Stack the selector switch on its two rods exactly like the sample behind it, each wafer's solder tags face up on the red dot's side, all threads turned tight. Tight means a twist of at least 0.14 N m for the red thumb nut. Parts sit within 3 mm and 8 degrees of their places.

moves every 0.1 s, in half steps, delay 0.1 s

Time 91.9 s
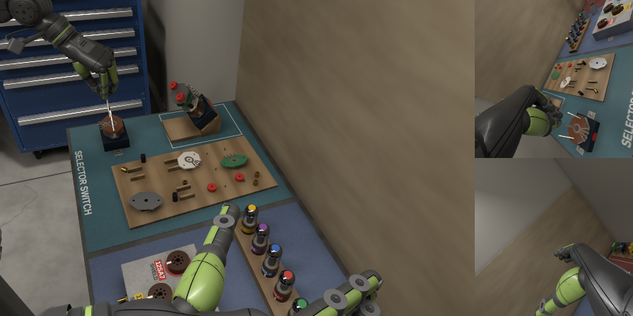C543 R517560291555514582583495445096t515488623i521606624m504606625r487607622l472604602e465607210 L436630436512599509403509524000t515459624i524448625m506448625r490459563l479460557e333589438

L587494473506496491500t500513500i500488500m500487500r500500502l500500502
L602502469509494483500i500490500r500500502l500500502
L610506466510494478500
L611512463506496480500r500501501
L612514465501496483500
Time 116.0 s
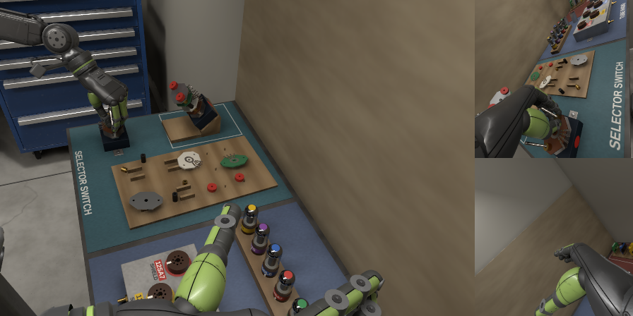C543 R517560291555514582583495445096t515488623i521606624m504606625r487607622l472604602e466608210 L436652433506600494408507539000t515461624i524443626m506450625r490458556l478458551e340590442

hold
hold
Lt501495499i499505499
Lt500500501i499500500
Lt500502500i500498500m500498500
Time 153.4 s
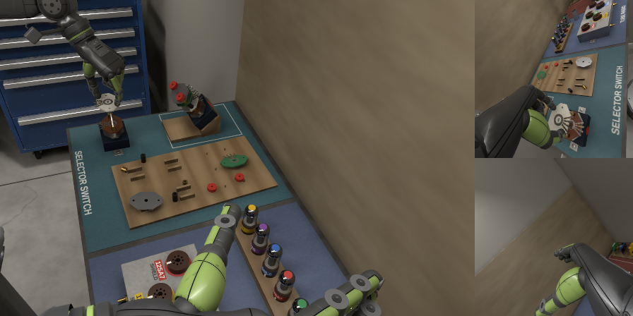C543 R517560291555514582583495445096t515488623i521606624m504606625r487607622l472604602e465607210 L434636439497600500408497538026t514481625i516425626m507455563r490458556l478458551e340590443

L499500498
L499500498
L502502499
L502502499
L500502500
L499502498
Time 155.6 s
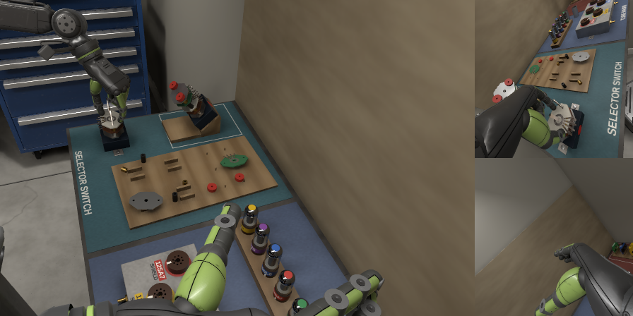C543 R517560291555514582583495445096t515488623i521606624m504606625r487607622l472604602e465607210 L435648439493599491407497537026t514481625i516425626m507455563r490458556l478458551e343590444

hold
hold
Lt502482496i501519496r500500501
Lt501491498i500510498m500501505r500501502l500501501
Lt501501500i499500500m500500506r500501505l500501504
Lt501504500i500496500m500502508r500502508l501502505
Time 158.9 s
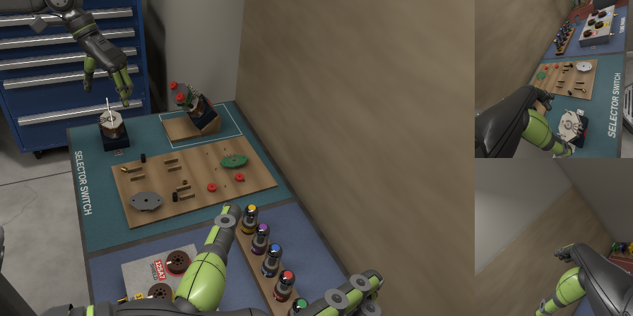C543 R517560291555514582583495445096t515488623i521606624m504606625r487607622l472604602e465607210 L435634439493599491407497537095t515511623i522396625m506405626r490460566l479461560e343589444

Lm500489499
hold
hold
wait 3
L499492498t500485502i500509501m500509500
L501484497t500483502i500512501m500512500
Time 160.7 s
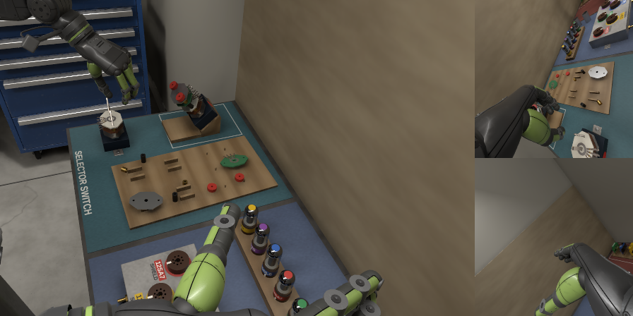C543 R517560291555514582583495445096t515488623i521606624m504606625r487607622l472604602e465607210 L445629429511599510406508533028t515474625i524432626m506431626r490460566l479461560e345589445

L539542465491494508500t500494498i499505499m500505499r500499499l500500499
L535550469488496514500t500499500i500501500m501500500r500499500l500499500
L529554475489496516500t500494499i500503500m500502500r500500499l500500499
L523554479491496512500t501489497i499505499m500505498r500500497l500500498
L514552485495498508500t500501500i500499500m500501500r501500500l500500501
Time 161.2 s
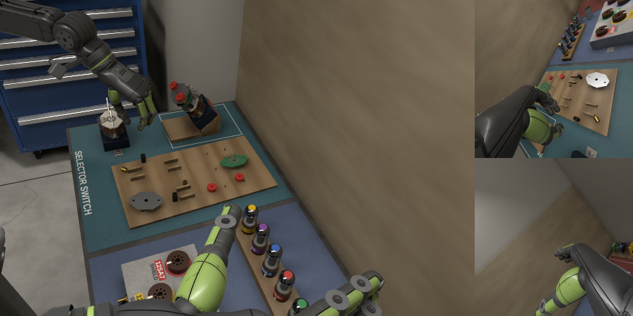C543 R517560291555514582583495445096t515488623i521606624m504606625r487607622l472604602e465607210 L455642421502600501404501528019t515469624i524437625m506434625r490460566l479461559e359590449

L508546490r500500501l500500501
L504538495500500500500t499507502
L501530497
L499520498
L499514498
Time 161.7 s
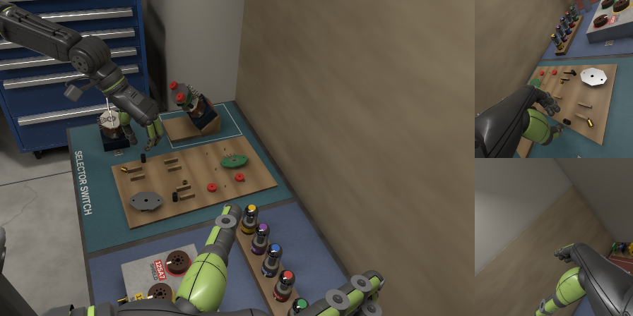C543 R517560291555514582583495445096t515488623i521606624m504606625r487607622l472604602e465607210 L456653419499600500404499528022t515472624i524435625m506435625r490460566l478461559e363592450

L497506499
hold
hold
hold
L499514498500498500500
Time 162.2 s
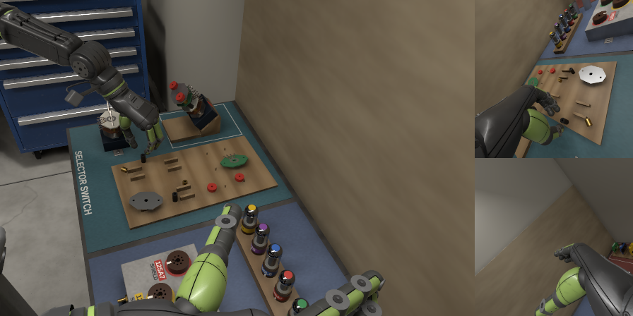C543 R517560291555514582583495445096t515488623i521606624m504606625r487607622l472604602e465607210 L456654419499600500404499528022t515472624i524435625m506435625r490460566l478461559e363592450

L497528499
L497526499
L497516499500500500500
L499512498
L500508500
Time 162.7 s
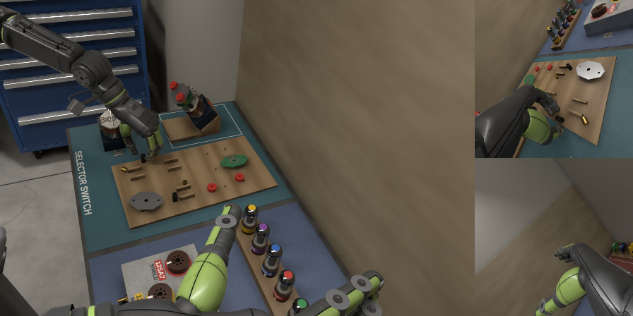C543 R517560291555514582583495445096t515488623i521606624m504606625r487607622l472604602e465607210 L456660418499600499404499527022t515472624i524435625m506435625r490460566l478461559e364593450

L500504500
hold
L497500499
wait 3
Lt500494500i500504500m500504500
hold
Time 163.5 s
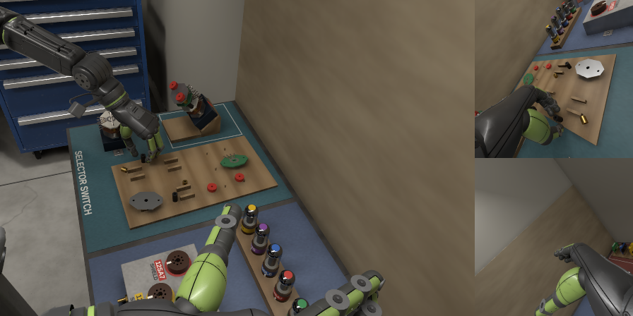C543 R517560291555514582583495445096t515488623i521606624m504606625r487607622l472604602e465607210 L456661418499600500404499527022t515472624i524435625m506435625r490460566l478461559e364594450

Lt500494500i500504500m500504500
Lt500495500i500504500m500504500
Lt500495500i500504500m500504500
Lt500495500i500505500m500505500
Lt500497500i500505500m500505500
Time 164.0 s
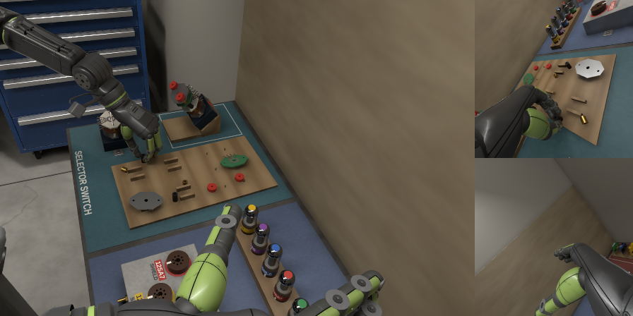C543 R517560291555514582583495445096t515488623i521606624m504606625r487607622l472604602e465607210 L456661418499600500404499527007t515463625i524442625m506442625r490460566l478461559e364594450

Lt500497499i500501500m500501500
Lt501492497i499502499m500501499r500500499l501500499
Lt501488495i499503498m499503497r500500497l501500497
L499490498t501488496i499505498m499505497
L499476498i499507498r500500497l501500497
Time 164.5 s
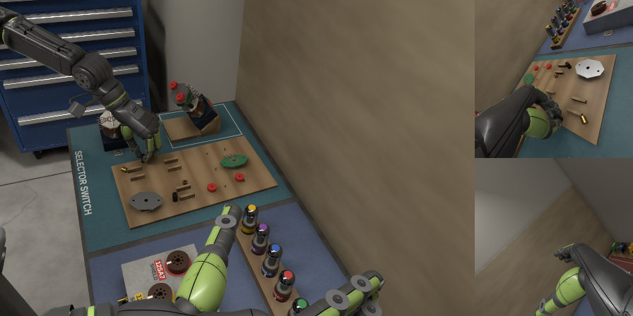C543 R517560291555514582583495445096t515488623i521606624m504606625r487607622l472604602e465607210 L456661418499600500404499527003t515460624i524442625m506443625r490460564l479461557e364594450

L497452502t501491497i498507498m500505498r500500497
L491428508501498497500l501499498
L477412516507494489500r500500497l500500498
L461408528517488474500
L444414543521484469500r500499497l500500498
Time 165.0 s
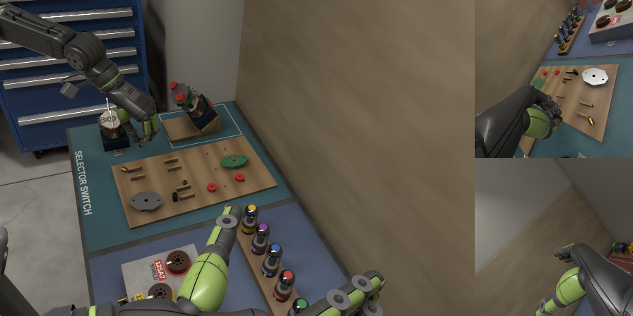C543 R517560291555514582583495445096t515488623i521606624m504606625r487607622l472604602e465607210 L454645421505600504403504524002t515460624i524443626m506443625r490460560l479460554e352590447

Re501500502 L434428554519480477500e390498457
L432444565506478491500
L434462568490478506500t500491497r500499499l500499499
L442480566479480515500
L451496555473484517500
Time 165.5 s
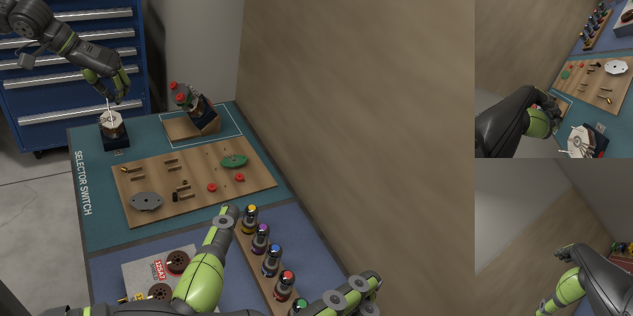C543 R516560291555514582583495445096t515488623i521606624m504606625r487607622l472604602e465607210 L437629437513598511401513505002t515460624i524443626m506443625r490459557l479460552e331590437

L467510539475488513500r499499499l500499499
L486518523
L496516509498498504500
L499508503
hold
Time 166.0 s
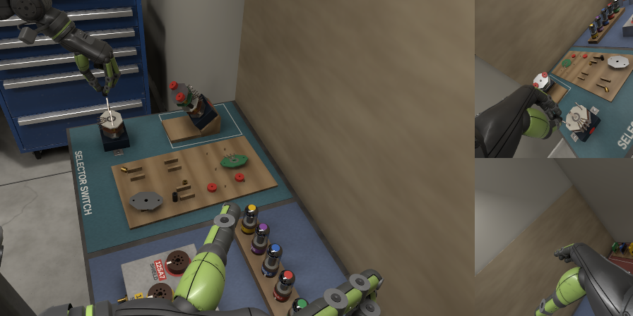C543 R517560291555514582583495445096t515488623i521606624m504606625r487607622l472604602e465607210 L430633444505600498400505497002t515460624i524443626m506443625r490458556l478458551e329589436

hold
hold
L499498498500500496500
L496500498498498492500
L497502499499498494500
L500502500
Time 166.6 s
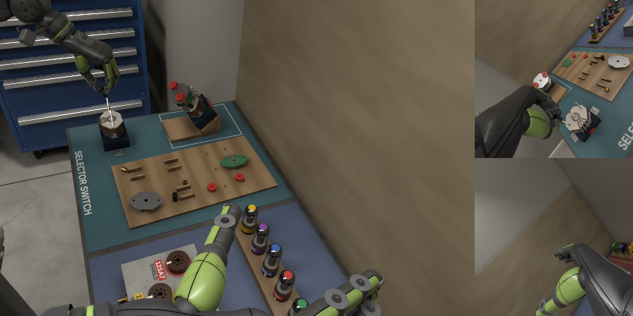C543 R517560291555514582583495445096t515488623i521606624m504606625r487607622l472604602e465607210 L430633444509600497400508496002t515460624i524443626m506443625r490458556l478458551e327590435

L503504501
L504504502
L504504502
L503504501
L502504499
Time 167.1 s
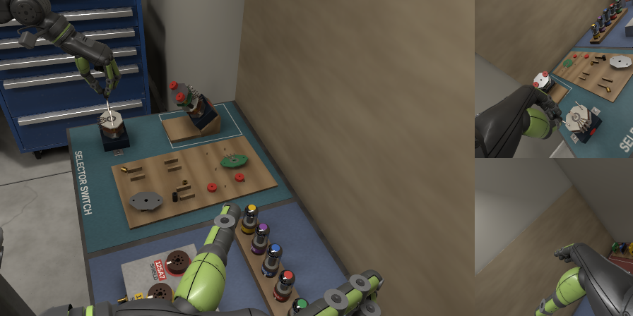C543 R517560291555514582583495445096t515488623i521606624m504606625r487607622l472604602e465607210 L431634445509600497400509496002t515460624i524443626m506443625r490458556l478458551e328589435

L500504500
L499504498t501490497i499505498r500499499
L499504498
hold
hold
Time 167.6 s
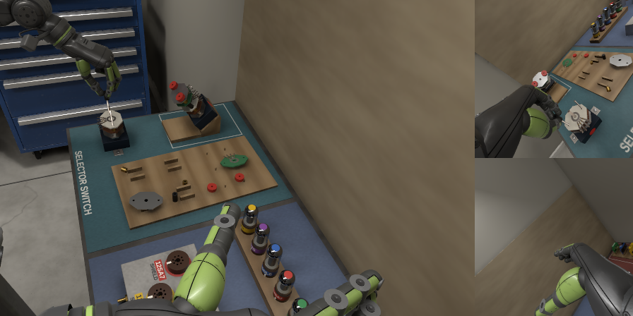C543 R517560291555514582583495445096t515488623i521606624m504606625r487607622l472604602e465607210 L431636445509600497400509496002t515460624i524443625m506443625r490457556l478458551e328589435

hold
L500510500
L500524500501502502500
L499530498e501504502
L499528498e501504502
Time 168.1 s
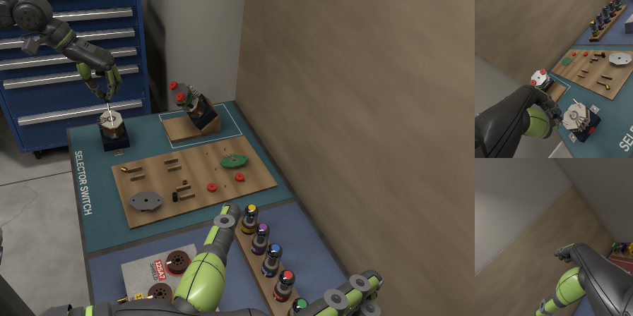C543 R517560291555514582583495445096t515488623i521606624m504606625r487607622l472604602e465607210 L431639445508600498400508497002t515460624i524443625m506443625r490457556l478458551e328589436

L500526500e501502502
L500524500e502498503
L499518498e501500502
L500510500
L500504500
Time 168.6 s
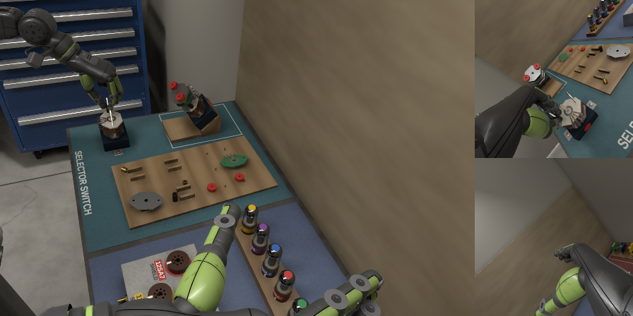C543 R517560291555514582583495445096t515488623i521606624m504606625r487607622l472604602e466607210 L431646445508600498400508497002t515460624i524443625m506443625r490457556l478458551e329590436

hold
hold
Lt501495498i499503499m500503499
Lt500499500i500501500m500501500
Lt500502500i500498500m500498500
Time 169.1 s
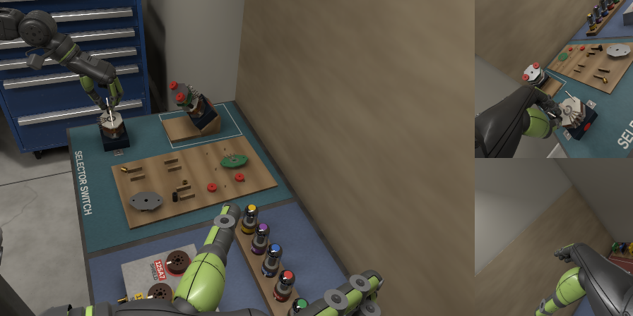C543 R517560291555514582583495445096t515488623i521606624m504606625r487607622l472604602e466607210 L431646445508600498400508497003t515461624i524442626m506443625r490457556l478458551e329590436

Lt500504500i500496500m500496500
Lt500510500i500492500m500491500r500501502l500501501
Lt500510500i500492500m500490500r500502506l501503503
Lt500506500i500497500m500496500r500501504l501502505
hold
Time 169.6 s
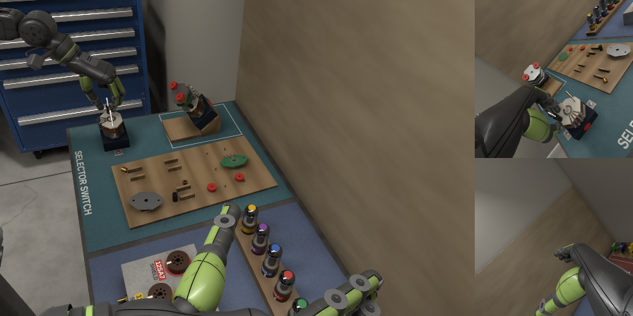C543 R517560291555514582583495445096t515488623i521606624m504606625r487607622l472604602e466607210 L431646445508600498400508497022t515471624i524434626m506433625r490459559l478461553e329590436

L499490498r500501505l500500502
L499474498r500501505l500500502
L500458500
L500448500r500500502l501500502
L507452489502506499500
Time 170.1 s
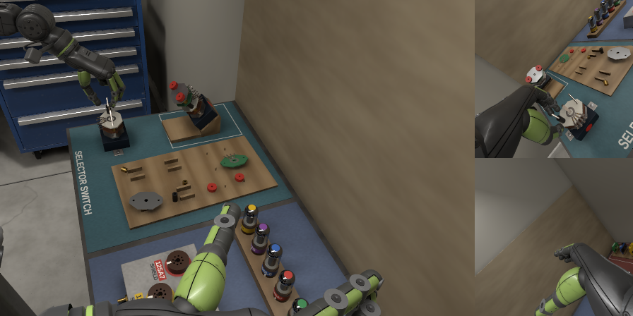C543 R517560291555514582583495445096t515488623i521606624m504606625r487607622l472604602e466607210 L431640445508600498400508497022t515471624i524435626m506434625r490460565l478461557e328590435

L523466472506518499500l500500502
L541480452517534494500
L555490432530548489500l500500501
L564498417536556486500
L572506410531562486500
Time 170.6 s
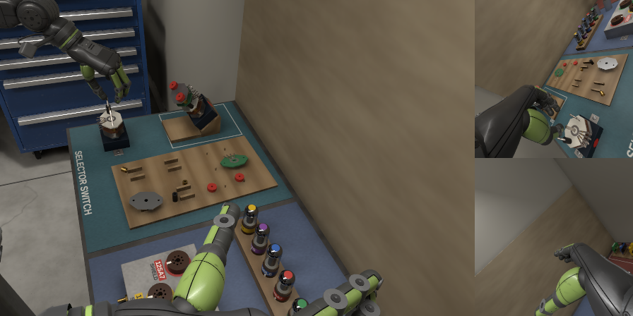C543 R517560291555514582583495445096t515488623i521606624m504606625r487607622l472604602e466607210 L440634434515598511404512526022t515471624i524435626m506434625r490460566l478461559e337589441

L575512408523566491500
L576518410515566498500e612500538
Re497498499 L576522412508564505500e632494533
L576526412503564512500
L575530420498562524500
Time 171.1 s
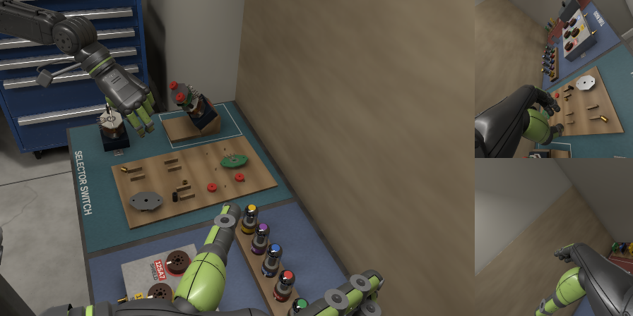C543 R517560291555514582583495445096t515488623i521606624m504606625r487607622l472604602e465607210 L461638410526596513437507577022t515471624i524435626m506434625r490460566l478461559e369589450

L575536420494560536500
L566540427492554537500
L553546437494546529500
L534546456497532518500
L516540476500516507500e548518476
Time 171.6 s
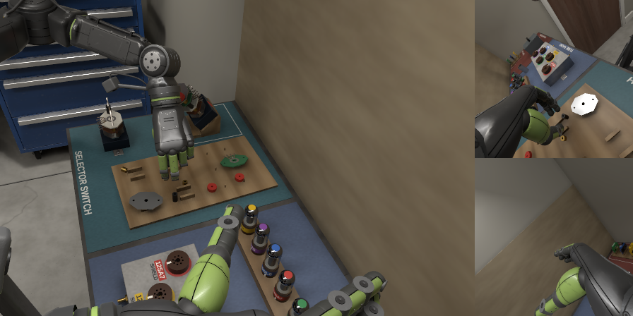C543 R518560291555514582583496445096t515488623i521606624m504606625r487607622l472604602e465607210 L478650392500600501481499598022t515471624i524435626m506434625r490460566l478461559e409594443

L505526492500506500500e515506491
hold
hold
hold
hold
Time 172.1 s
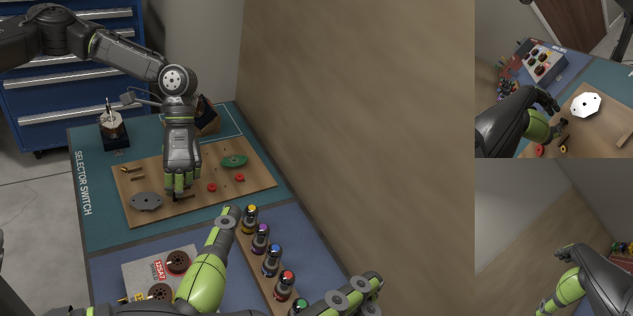C543 R517560291555514582583495445096t515488623i521606624m504606625r487607622l472604602e465607210 L479655390499600501486499599022t515471624i524435626m506434625r490460566l478461559e411595441

hold
hold
L497498502
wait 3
L497512499
L497526499
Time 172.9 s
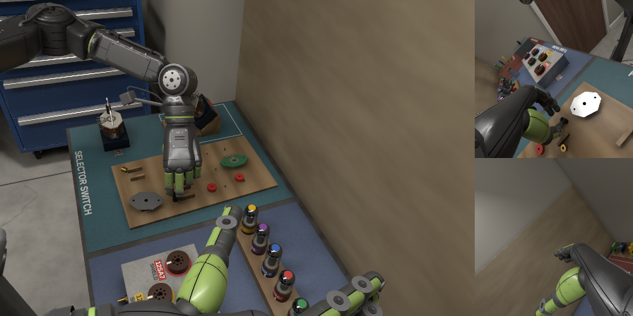C543 R517560291555514582583495445096t515488623i521606624m504606625r487607622l472604602e465607210 L479655390499600501486499599022t515471624i524435626m506434625r490460566l478461559e411595442

L497528499
L496520500
L496512500
L498508501
hold
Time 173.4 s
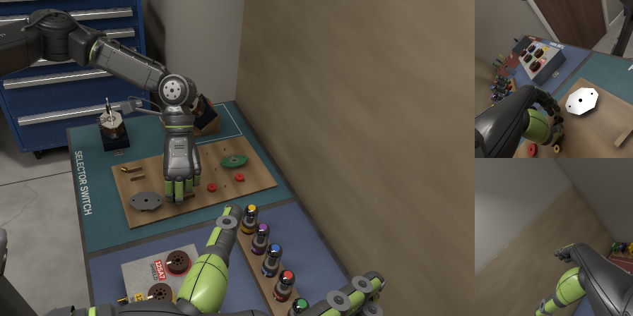C543 R517560291555514582583495445096t515488623i521606624m504606625r487607622l472604602e465607210 L479661390499600501486499599022t515471624i524435626m506434625r490460566l478461559e412598441

L497500499
L497500499
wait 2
Lt500501500
Lt500496500i500506500m501504500
hold
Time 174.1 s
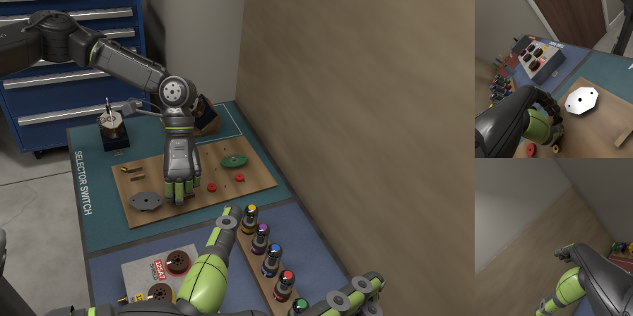C543 R517560291555514582583495445096t515488623i521606624m504606625r487607622l472604602e465607210 L479661390499600501486499599020t515471624i524436626m506435625r490460566l478461559e412598441

Lt500496500i500506499m500505500
Lt500496500i500506499m500505500
Lt500496500i500505500m500505500
Lt500496500i500504500m500505500
Lt500496500i500505500m500505500
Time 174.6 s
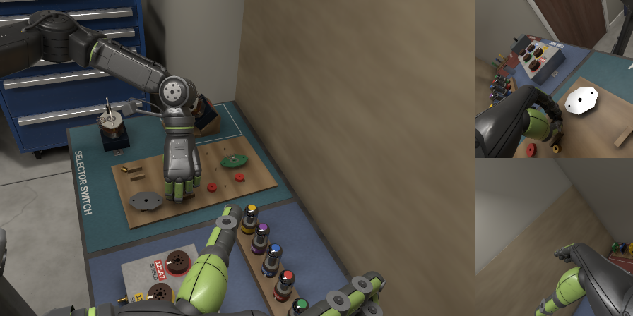C543 R517560291555514582583495445096t515488623i521606624m504606625r487607622l472604602e465607210 L479661390499600501486499599006t515465624i524445625m507443625r490460566l478461559e412598441

Lt500499500i499501500m500501500
Lt500494498i499502499m500502498r500500499l501500499
Lt501489496i499503498m499504497r500500497l501500497
L498496501t501488496i499504498
L498480501i499505498m499506497r500500497l501500497
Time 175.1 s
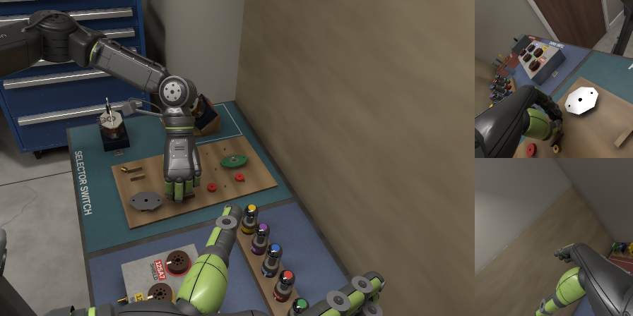C543 R517560291555514582583495445096t515488623i521606624m504606625r487607622l472604602e465607210 L479661390499600501486499599003t516462624i524446625m506443625r490460564l479461557e412598441

L497458502499498498500r500500497
L486432511500492496500t500491497m500506498l501499498
L471412525501482490500r500500497l500500498e440458532
L448412545505468474500e387454545
L428422560508456460500r500499497l500500498
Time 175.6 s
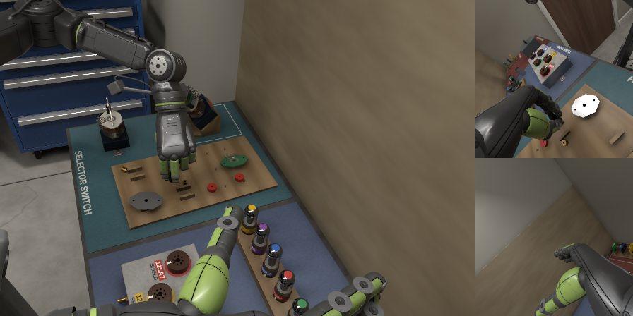C543 R517561291555514582583496445096t515488623i521606624m504606625r487607622l472604602e465607210 L474644395509600503472499596002t516462624i524447625m506443625r490460560l479461554e397590447

L418434568507448461500
L412448574501444471500
L413460580498442485500r500499498l500499499
L414468582492440498500
L420476581480440514500
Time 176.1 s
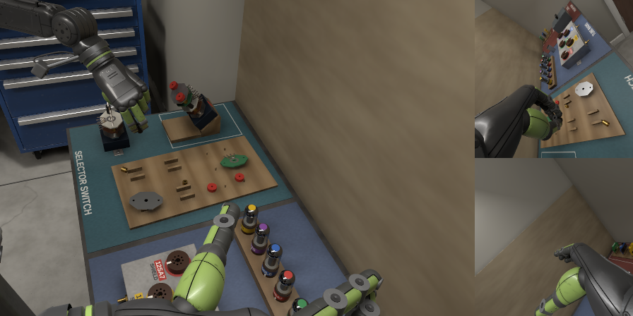C543 R517560291555514582583495445096t515488623i521606624m504606625r487607622l472604602e465607210 L452630415526596515428509569002t516462624i524447625m506443625r490459557l479460552e352589447

L425486580469442526500t499491497m500507497r499498499l500499499
L434498573467450527500
L446508561471460522500
L467516539482476513500e475506485
L486518520493488504500e489506493
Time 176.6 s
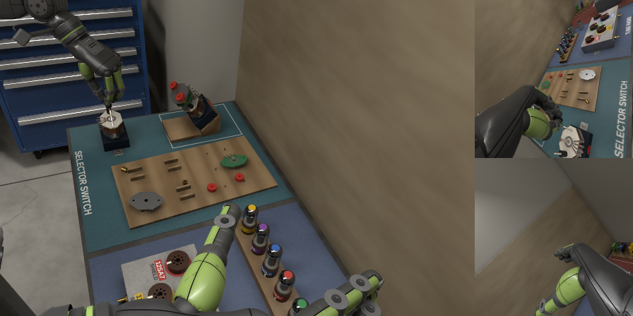C543 R517560291555514582583495445096t515488623i521606624m504606625r487607622l472604602e465607210 L435631432505600496406506532002t515462624i524447625m506444625r490457556l478459551e337590441

L497512507e495504496
Le499500498
hold
hold
hold
hold
